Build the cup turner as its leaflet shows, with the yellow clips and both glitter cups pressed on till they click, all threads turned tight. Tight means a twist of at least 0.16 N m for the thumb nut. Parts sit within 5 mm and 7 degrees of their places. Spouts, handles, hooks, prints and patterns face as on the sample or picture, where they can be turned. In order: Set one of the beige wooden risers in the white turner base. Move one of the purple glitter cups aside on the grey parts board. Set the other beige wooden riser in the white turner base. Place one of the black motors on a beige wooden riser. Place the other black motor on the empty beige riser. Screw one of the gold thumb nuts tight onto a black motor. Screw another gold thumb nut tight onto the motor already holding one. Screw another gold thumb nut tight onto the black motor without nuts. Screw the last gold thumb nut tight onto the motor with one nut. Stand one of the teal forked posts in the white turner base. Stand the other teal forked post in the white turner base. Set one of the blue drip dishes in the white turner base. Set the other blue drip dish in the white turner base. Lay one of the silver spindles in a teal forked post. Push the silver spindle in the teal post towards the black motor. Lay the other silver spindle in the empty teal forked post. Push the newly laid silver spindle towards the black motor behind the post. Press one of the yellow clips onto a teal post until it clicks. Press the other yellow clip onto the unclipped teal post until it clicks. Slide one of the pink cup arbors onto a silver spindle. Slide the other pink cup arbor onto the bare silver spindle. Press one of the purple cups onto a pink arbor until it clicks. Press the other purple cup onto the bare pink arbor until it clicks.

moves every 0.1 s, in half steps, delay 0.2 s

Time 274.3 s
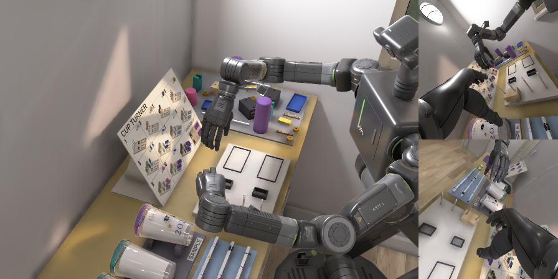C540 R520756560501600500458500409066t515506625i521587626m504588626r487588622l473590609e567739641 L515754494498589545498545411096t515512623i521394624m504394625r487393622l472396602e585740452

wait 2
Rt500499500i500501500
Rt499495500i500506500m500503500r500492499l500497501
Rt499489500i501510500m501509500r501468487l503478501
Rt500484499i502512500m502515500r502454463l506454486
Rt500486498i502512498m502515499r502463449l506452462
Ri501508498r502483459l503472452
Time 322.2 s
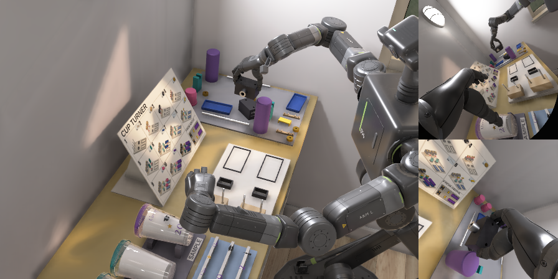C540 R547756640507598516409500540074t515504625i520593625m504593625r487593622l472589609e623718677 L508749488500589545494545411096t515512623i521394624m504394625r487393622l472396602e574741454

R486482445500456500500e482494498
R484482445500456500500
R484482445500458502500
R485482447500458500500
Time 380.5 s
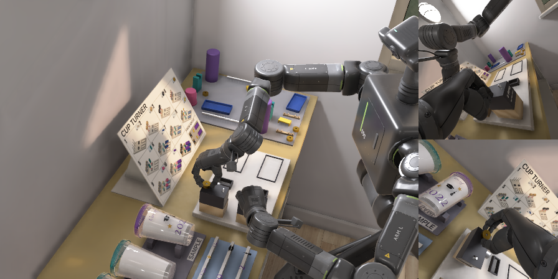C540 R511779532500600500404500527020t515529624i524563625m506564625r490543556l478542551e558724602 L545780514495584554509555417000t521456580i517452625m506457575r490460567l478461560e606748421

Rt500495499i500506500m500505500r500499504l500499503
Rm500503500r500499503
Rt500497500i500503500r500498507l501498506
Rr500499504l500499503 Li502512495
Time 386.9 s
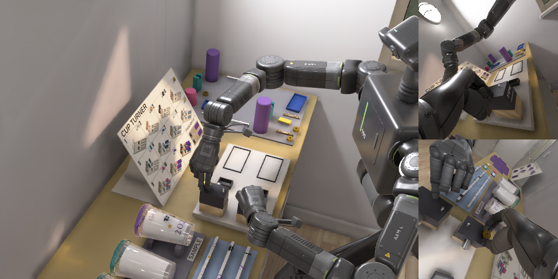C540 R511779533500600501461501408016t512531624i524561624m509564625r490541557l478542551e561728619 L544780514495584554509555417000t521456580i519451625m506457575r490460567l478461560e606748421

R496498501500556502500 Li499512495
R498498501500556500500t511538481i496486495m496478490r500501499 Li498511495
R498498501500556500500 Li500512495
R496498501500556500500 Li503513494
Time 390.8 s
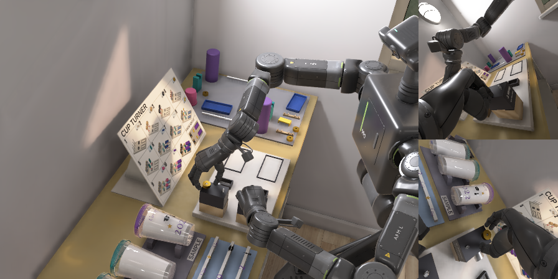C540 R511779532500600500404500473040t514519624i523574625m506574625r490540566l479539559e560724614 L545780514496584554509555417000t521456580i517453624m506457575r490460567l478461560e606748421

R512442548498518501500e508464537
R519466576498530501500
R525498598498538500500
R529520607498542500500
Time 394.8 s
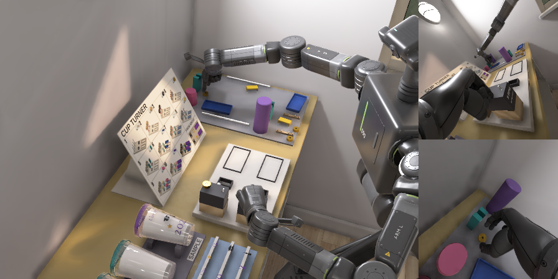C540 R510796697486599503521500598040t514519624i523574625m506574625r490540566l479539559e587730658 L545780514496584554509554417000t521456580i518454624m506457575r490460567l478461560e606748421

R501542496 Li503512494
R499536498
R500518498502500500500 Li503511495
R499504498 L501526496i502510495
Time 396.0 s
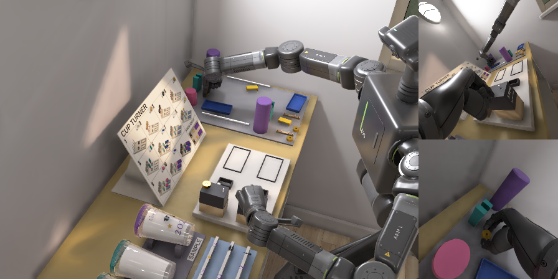C540 R510805697486599504521499598020t515529624i524564625m506565625r490540566l479539559e586734656 L545780514496584554509554417000t521456580i520454624m506457575r490460567l478461560e606748421

Rt505537482i497482493m499482491
Rt504531485i498484493m500484492r500500497 Li502510495
Rt502525490i498485495m500486494r500500497l501501498
Rt502523491m500486495l501501498
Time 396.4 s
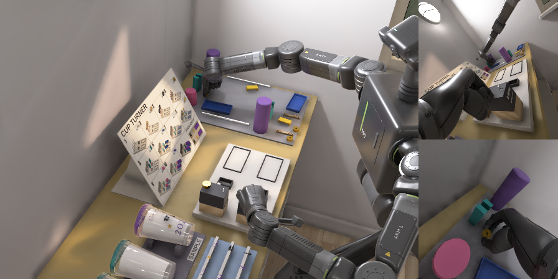C540 R510805697486599503521500598016t516533623i524563625m506564624r490540563l479539557e586734656 L545780514496584554509554417000t521456580i518455623m506457575r490460567l478461560e606748421

Rr500500497l501501498 L499524496
Rt502525490i497486495l500500498
R499496498r500501497l500500498
R499478496500498500500
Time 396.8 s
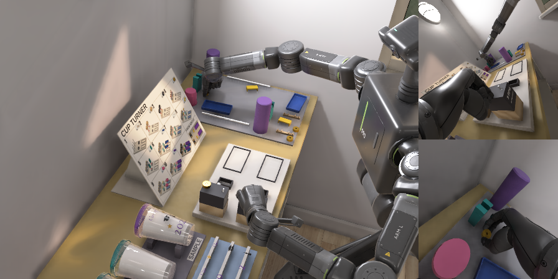C540 R510805697486599503521500598016t516532623i525563625m506564625r490540560l479540555e586734656 L545780514496584554509554417000t521456580i518455623m506457575r490460567l478461560e606748421

R501456488500496500500l500501498e516470520
R509440463500486500500
R520442433500474500500r499501499 Li502510495
R527456408500464500500
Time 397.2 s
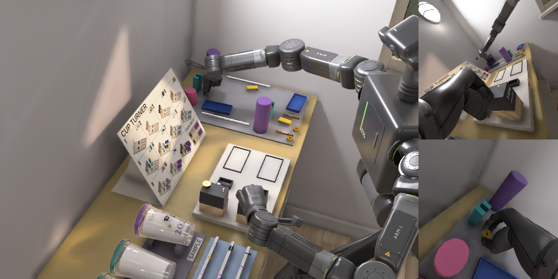C540 R510801696486599503520500598016t515532623i524563625m506564625r490541558l479541552e587732658 L545780515496584554509554417000t521456580i518455623m506457575r490460567l478461560e606748421

R532472399500460500500t503529487i497484494m499484493
R531482392498458500500t504532485i496482493m499483492r500501499
R529486394498456500500t504536482i496480492m499481491
R529486392499456498500r500501499
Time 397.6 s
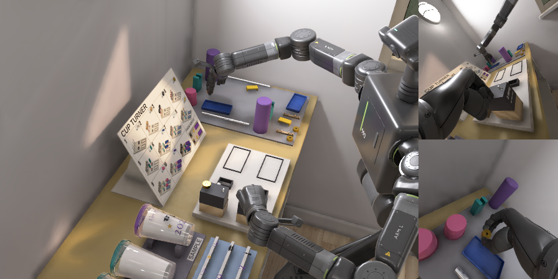C540 R515792681485599500500499600016t515532623i525563625m506564625r490542557l478541551e598726667 L545780514496584554509554417000t521456580i518455623m506457575r490460567l478461560e606748421

R529486392500456498500e527486515
R530484390500458498500
R529484392500458500500
R531486392498458500500t504532485i497482493m500483492
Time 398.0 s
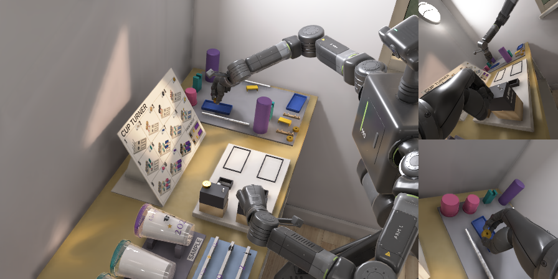C540 R521790661486599496472500596015t515533623i524562625m505564625r490542556l478541551e605724671 L545780514496584554509554417000t521456580i518455623m506457575r490460567l478461560e606748421

R529486394498456500500t503526489i497485494m500486493r500501499l500501499
R529486394498456500500t503524490i497486495m500487494 L499524498
R527484393500458500500
R526486395500458498500e483496492
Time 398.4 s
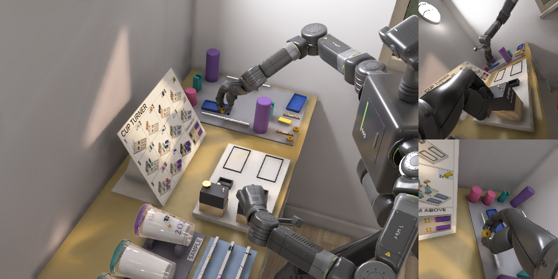C540 R528787641488599492446500584015t515533623i524562625m505564625r490543556l478542551e607723672 L545780514496584554509554417000t521456580i518455623m506457575r490460567l478461560e606748421

R522484394500458498500t502525490
R516484397500456500500
R511484398498458500500
R508486401498458500500
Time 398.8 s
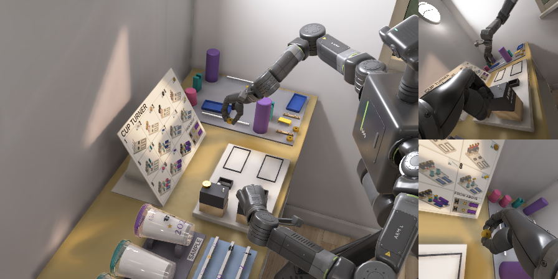C540 R533784621490599490425500566016t516532623i523563625m505563625r490543555l478542550e605723671 L545780514496584554509554417000t521456580i518455623m506457575r490460567l478461560e606748421

R504486402500458498500e458498478
R498486403500458500500
R493484406500458500500
R489486407500458500500
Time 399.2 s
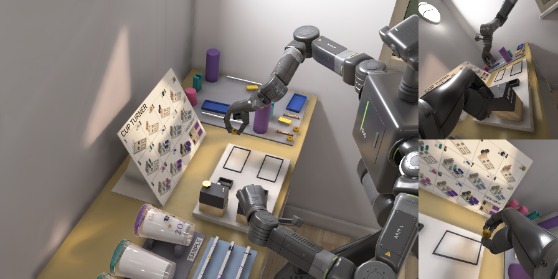C540 R536781602494599487409500542016t516532623i523563625m505563625r490543555l478542550e598724667 L545780515496584554509554417000t521456580i518455623m506457575r490460567l478461560e606748421

R484486410500458500500
R482486410500458500500e451494462
R479484411498458500500e454490461
R479484411500458500500
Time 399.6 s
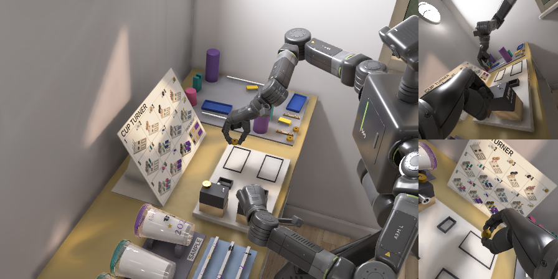C540 R534779584497599486401500516016t516532623i523563625m505563625r490543555l478542550e589724661 L545780514496584554509554417000t521456580i518455623m506457575r490460567l478461560e606748421

R479484413500458500500
R479484411500456500500t501525491
R481486412498458500500t501527489i498484494m500486494
R481486412498458500500t501526490i498485495m501487495e457492445
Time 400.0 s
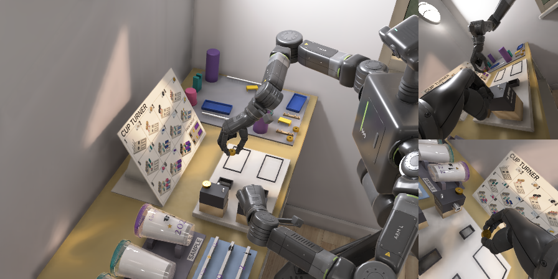C540 R531776567501599486401500488016t516532623i523563625m505563625r490543555l478542550e580722652 L545780514496584554509554417000t521456580i518455623m506457575r490460567l478461560e606748421

R481486412500458500500t502525490e458486443
R479484413500458500500t503529488i497484494m500485494
R479486411500458500500t505533485i496483493m499483492
R479484413500458500500t505529488i497484494m499485493
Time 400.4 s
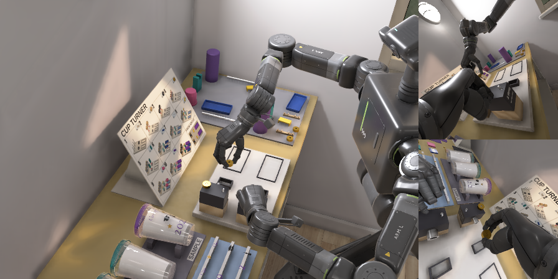C540 R528773551506599487408500461016t514532624i524562625m507564625r490543555l478542550e572721642 L545780514496584554509554417000t521456580i518455623m506457575r490460567l478461560e606748421

R480488415500460500500t505528488i497485494
R486502435498470501500t505527489
R491520459498480501500t505531486i496483493m499484492
R496520483t506534483i496482492m499482491 Li502510495
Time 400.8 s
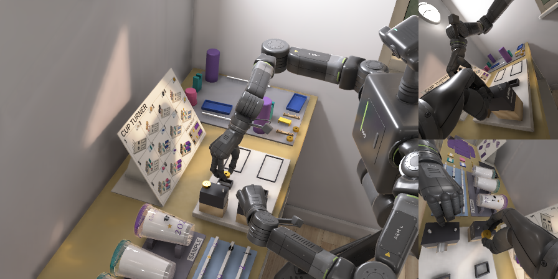C540 R525770534509599489423501437015t514532624i524562625m506564625r490543555l478542550e564719629 L545780514496584554509554417000t521456580i518454623m506457575r490460567l478461560e606748421

R497510495t505528488i497485494m500486493
R498502500500500500500t504525490i498486495m500487495
R498500501 Li501510496
Li501509496
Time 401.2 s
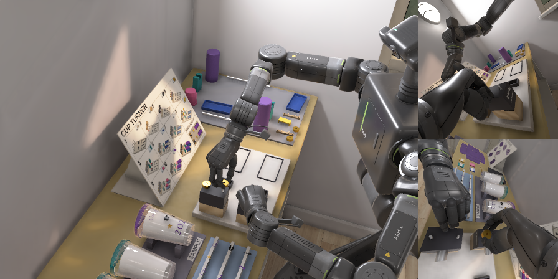C540 R524773528510599489429499430015t515532623i523562625m506564625r490543555l478542550e563722625 L545780514496584554509554417000t521456580i518454624m506457575r490460567l478461560e606748421

Li502510495
R498502501 Li503511495
R498504500502500500500
R500508500503500503500 Li502510495
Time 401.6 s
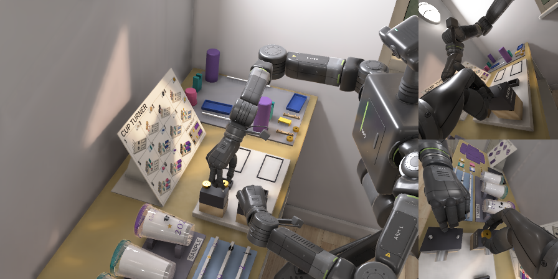C540 R524773528510599490429500430016t515532624i523562625m506564625r490543555l478542550e563722625 L545780514496584554509554417000t521456580i517454624m506457575r490460567l478461560e606748421

R500508498 Li503511495
R498510500501500502500e499496498
R498512500 Li502511495
R498512501
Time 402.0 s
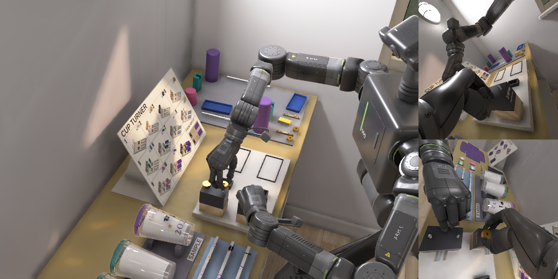C540 R524774528509599491429500430016t515532624i523562625m506564625r490543555l478542550e563722624 L545780514496584554509554417000t521456580i517454624m506457575r490460567l478461560e606748421

R500512502
R498512501 Li502512494
R500512500 Li501513494
R500510500
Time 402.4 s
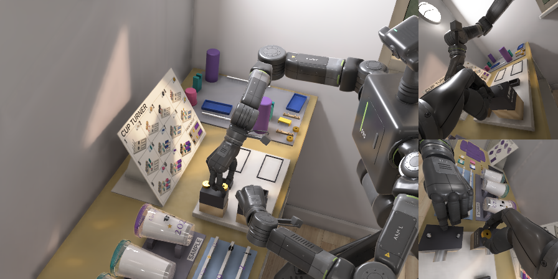C540 R524776528508599491429500430016t515532624i523562625m506564625r490543555l478542550e562722624 L544780514495584554509554417000t521456580i520454624m506457575r490460567l478461560e606748421

Li504513494
Rt503527489i497484494m500486494 Li503511495
Rt504531487i497482493m500484493
Rt503527489i498484494m500486494 Li502510495
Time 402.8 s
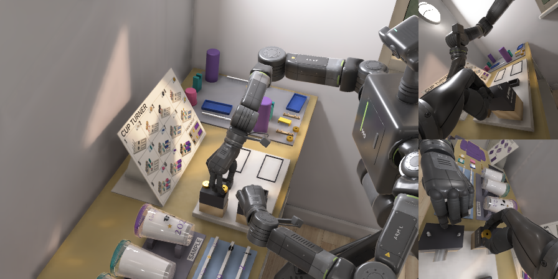C540 R524778528508599491429499430016t515532624i523562625m506563625r490543555l478542550e562723624 L545780514496584554509554417000t521456580i518455623m506457575r490460567l478461560e606748421

Rt503522491i498487495m500489495
Rt501508498i499496499m500496499 Li502510495
Rt500499500i499501500m500501500 Li502510495
Rt500499500i500502500m500502500
Rt500499500i500502500m500502500
Rt500498500i500502500m500502500
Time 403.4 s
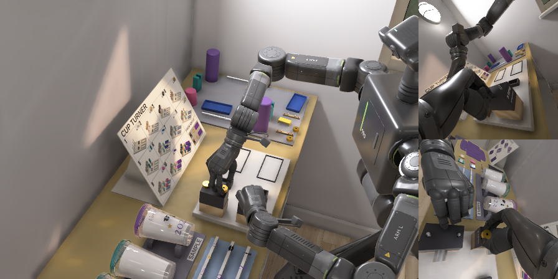C540 R524778528508599491429499430018t515530624i523563625m506564625r490543555l478542550e562723624 L545780514496584554509554417000t521456580i518454624m506457575r490460567l478461560e606748421

Rt500495500i499505500m500504500r500499501l500499501
Rt500495500i500506500m500505500r500497503l501498503
Ri500504500m501503500r500499505l501498506
Ri501501500m501500500r500497505l500499504
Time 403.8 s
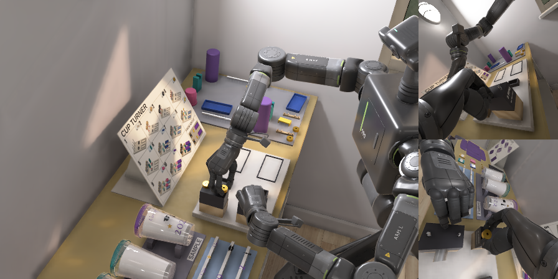C540 R524778528508599491429500430024t515528624i523566625m506567625r490543555l478542550e562723624 L545780514496584554509554417000t521456580i518454624m506457575r490460567l478461560e606748421

R502500499502500500500r500499506l501498503
R519498490510500509500l501498503
R530496486517500514500r500501503l501499504
R504494509515500514500r500500502
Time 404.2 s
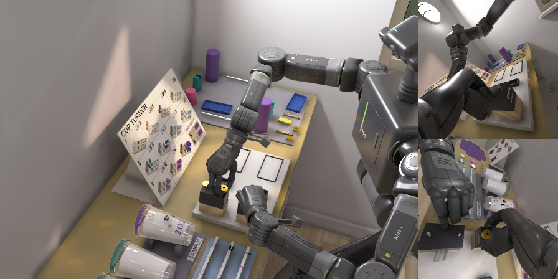C540 R524779528508599492429500430030t515524624i524570625m507569625r490540561l478540555e562723624 L545780514496584554509554417000t521456580i518454624m506457575r490460567l478461560e606748421

R466498539r500500502
R448500531
R462500497m499497499 Li502511495
R499500461i499498500m500499500e488494462
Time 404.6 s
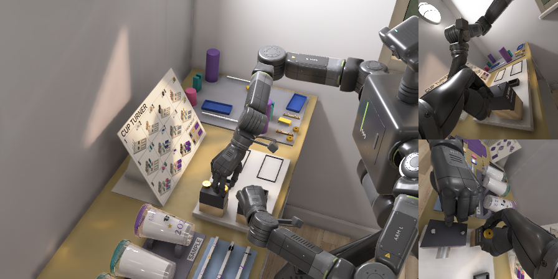C540 R525778529500600500429501430031t515524624i524570625m507571626r490540565l479539559e562721623 L545780514496584554509555417000t521456580i517453624m506457575r490460567l478461560e606748421

R532500450 Li502510495
R548498470
R540498503t503504500m500501500
R499500541 Li502510495
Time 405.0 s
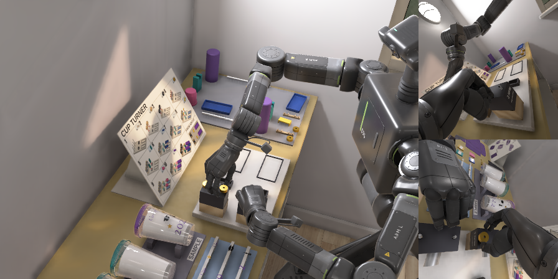C540 R523778526501600500429501430033t512520624i524569625m506569625r490540566l479539559e561720618 L545780514496584554509554417000t521456580i518454624m506457575r490460567l478461560e606748421

R460500558 Li502510495
R447502535
R462500495i500499500m500497500 Li501509496
R499500459m500499500
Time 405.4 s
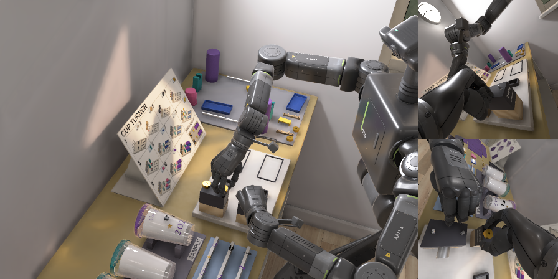C540 R525778529500600500429500430031t515524624i524570626m507572626r490540566l479539559e562721623 L545780514495584554509555417000t521456580i518453624m506457575r490460567l478461560e606748421

R533498448e488496462
R548500470e495494487 Li501509496
R538500503
R499500541
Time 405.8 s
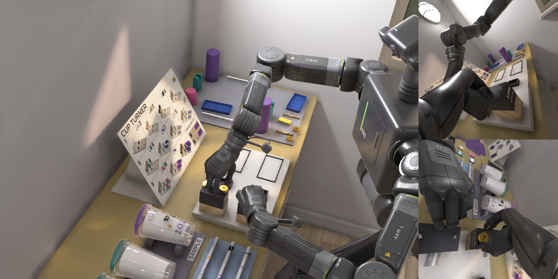C540 R523778526501600500428501430033t513521625i524569626m507569625r490540566l479539559e561721619 L545780514496584554509554417000t521456580i517454624m506457575r490460567l478461560e606748421

R460500558
R447500535
R464502496
R501500459500500500500 Li502510495
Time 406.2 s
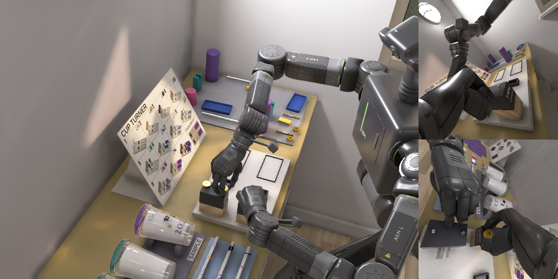C540 R524778529500600500429500430031t515524624i524570626m507571626r490540566l479539559e562720623 L545780514496584554509554417000t521456580i517453624m506457575r490460567l478461560e606748421

R533500448 Li502510495
R546498470
R539498501e504494511 Li501509496
R499500541e510490535
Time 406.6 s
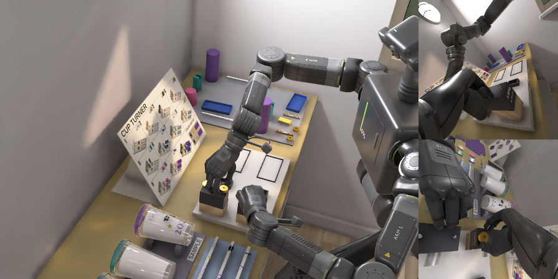C540 R523778526501600500428501430033t513521625i524569626m507569625r490540566l479539559e561721619 L545780514496584554509554417000t521456580i518454623m506457575r490460567l478461560e606748421

R462500559
R447502535
R462500495
R501500459
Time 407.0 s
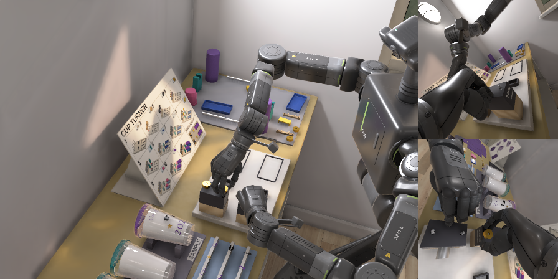C540 R525778529500600500428500430031t515524624i524570626m507571626r490540566l479539559e562720623 L545780514496584554509555417000t521456580i517453624m506457575r490460567l478461560e606748421

R533500448 Li502510495
R548500470
R539500501
R499500541 Li501509496
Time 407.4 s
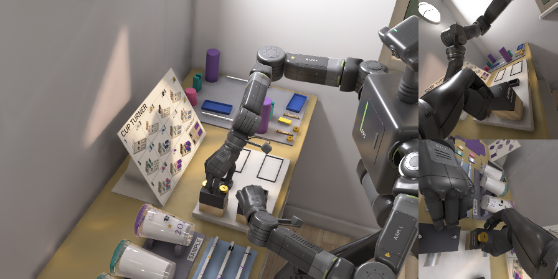C540 R523778526501600500428501430034t513521625i524569626m507569625r490540566l479539559e561720619 L545780514496584554509554417000t521456580i517454624m506457575r490460567l478461560e606748421

R462500559e512492538
R447500535
R462500495
R499500459 Li502510496
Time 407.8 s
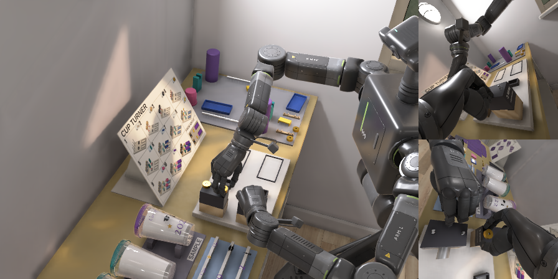C540 R525778529500600500428500430031t515524624i524570626m507571626r490540566l479539559e562720623 L545780514496584554509555417000t521456580i517453624m506457575r490460567l478461560e606748421

R532500450 Li502510496
R548500470 Li502511495
R541500501
R499498541 Li501512494
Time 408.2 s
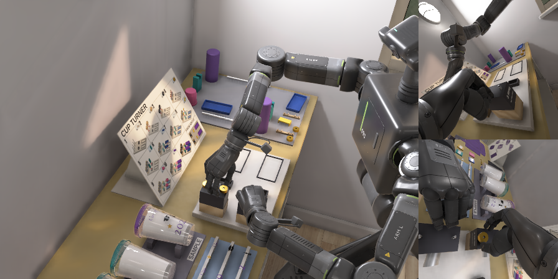C540 R523778526501600500428501430034t513520625i524569626m507569625r490540566l479539559e561720618 L545780514496584554509554417000t521456580i518454624m506457575r490460567l478461560e606748421

R462500559 Li501513494
R447500535e505492515
R464500494 Li503511495
R500498457
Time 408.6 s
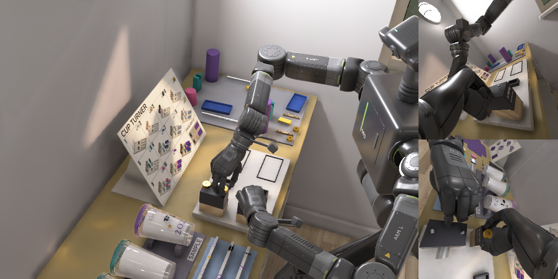C540 R524778530500600500428500430031t515524624i524570626m507571626r490540566l479539559e562720623 L545780514496584554509555417000t521456580i518454624m506457575r490460567l478461560e606748421

R533500448
R548500470
R538500503
R499500541
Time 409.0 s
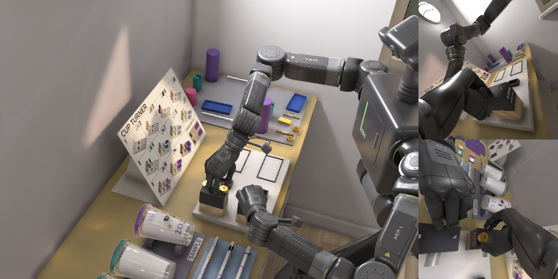C540 R523778526501600500428501430034t513520625i524569626m507569625r490540566l479539559e560720618 L545780514496584554509554417000t521456580i518455623m506457575r490460567l478461560e606748421

R460500557
R447500533
R463500493
R501500459e488494462 Li503511495
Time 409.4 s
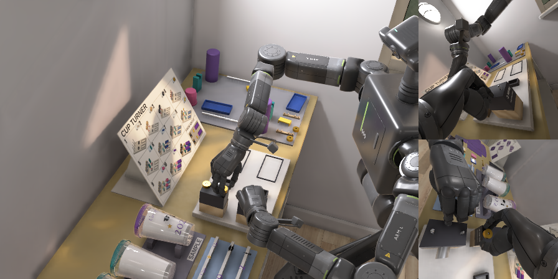C540 R524778529500600500428500430031t515524624i524570626m507571626r490540566l479539559e562720623 L545780514496584554509554417000t521456580i518455624m506457575r490460567l478461560e606748421

R530500449 Li503511495
R533498473t501501500
R518500500 Li502510495
R505500515t501503500 Li502509495
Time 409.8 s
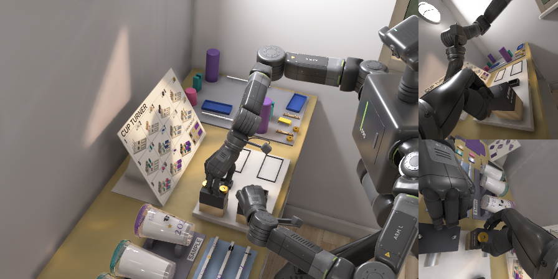C540 R522778526501600500428501430034t513520625i524569626m507569625r490540566l479539559e561719618 L545780514496584554509554417000t521456580i518455623m506457575r490460567l478461560e606748421

Rt500501500
hold
Li501509496
hold
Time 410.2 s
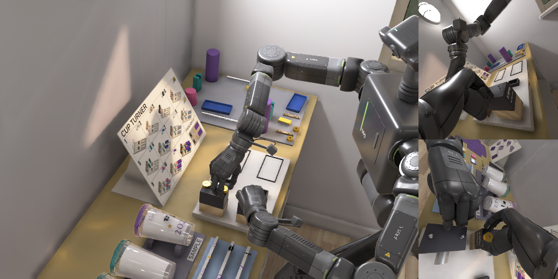C540 R525778526500600500428500430029t515525624i524569626m507569625r490540566l479539559e561720619 L545780514496584554509554417000t521456580i518454623m506457575r490460567l478461560e606748421

R506500499
R519500498 Li502510495
R509500514 Li502511495
R476500542
R451500542 Li502510495
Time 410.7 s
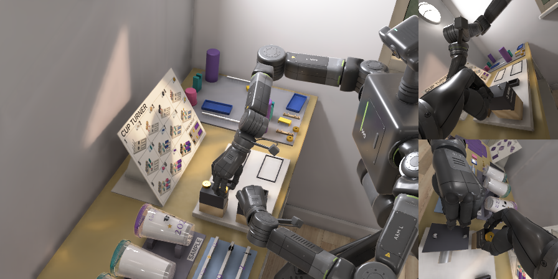C540 R527778526500600500428500430029t515525624i524569626m507569625r490540566l479539559e561720619 L545780514496584554509554417000t521456580i517454624m506457575r490460567l478461560e606748421

R451500515 Li501513494
R481500475
R520498449e488494462 Li499511495
R542500458 Li504512494
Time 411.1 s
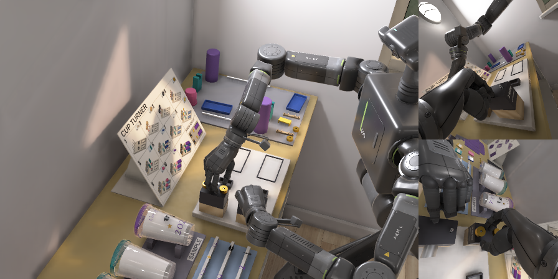C540 R520778530501600500428500430030t515525624i524570626m507570625r490540566l479539559e562720623 L545780514496584554509554417000t521456580i519455623m506457575r490460567l478461560e606748421

R549498485 Li503511495
R519500523t502503500
R477500554
R450500548 Li502510495
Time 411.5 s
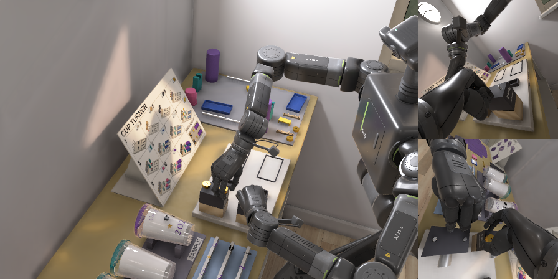C540 R527778525500600500428500430030t515524624i524569626m507569625r490540566l479539559e560719618 L545780514496584554509554417000t521456580i518455623m506457575r490460567l478461560e606748421

R451502515 Li502509495
R481500475 Li502508496
R518500449e487496458
R540500458 Li501509496
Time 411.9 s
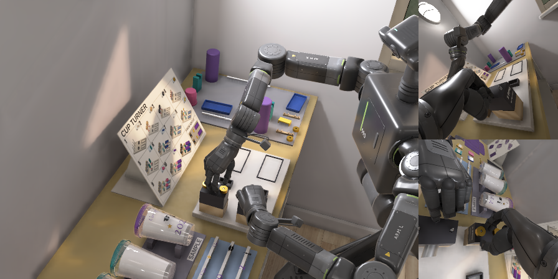C540 R520778530501600500428500430030t515525625i524570626m507570625r490540566l479539559e562720623 L545780514496584554509554417000t521456580i518456623m506457575r490460567l478461560e606748421

R551498483 Li499511495
R524498522
R479498555 Li500513494
R449500550 Li502512494
